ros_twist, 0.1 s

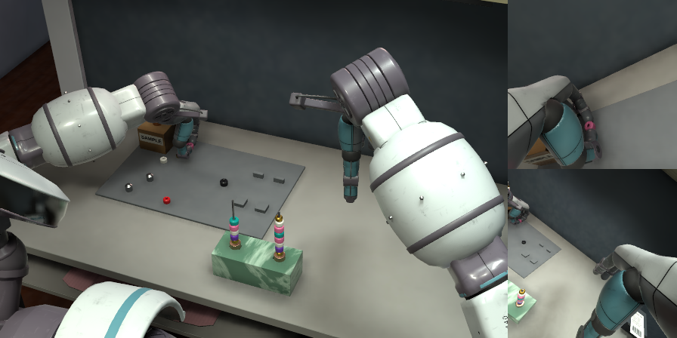R 589 -403 306, 0 0 -100, 100 0 0, 119, tips 21 -14 152, 30 130 154, 6 130 155. L 949 40 4, 2 0 -100, -100 -9 -2, 3, tips 24 -41 133, 27 -75 135, 8 -54 87. Base. Camera -407 -519 1071, 76 22 -61, 26 -96 -3

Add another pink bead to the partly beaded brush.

right_twist: {linear: {x: 0.000, y: 0.000, z: 0.000}, angular: {x: 0.00, y: 0.00, z: 0.00}}
right_gripper: {position: 0.119}
right_thumb: {thumb_x: 0.000, thumb_y: 0.000, thumb_z: 0.000}
right_index: {index_x: 0.000, index_y: 0.000, index_z: 0.000}
right_middle: {middle_x: 0.000, middle_y: 0.000, middle_z: 0.000}
left_twist: {linear: {x: -0.002, y: 0.001, z: 0.020}, angular: {x: 0.00, y: 0.00, z: 0.00}}
left_gripper: {position: 0.000}
left_thumb: {thumb_x: 0.000, thumb_y: 0.000, thumb_z: 0.000}
left_index: {index_x: 0.000, index_y: 0.000, index_z: 0.000}
left_middle: {middle_x: 0.000, middle_y: -0.003, middle_z: -0.015}
cmd_vel: {linear: {x: 0.000, y: 0.000}, angular: {z: 0.00}}
